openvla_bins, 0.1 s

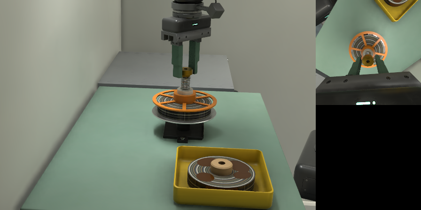R 62 -79 1059, -1 94 34, -73 22 -65, 39. Camera 441, 2 -94 -34

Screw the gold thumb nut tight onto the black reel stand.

128 128 128 129 88 113 91
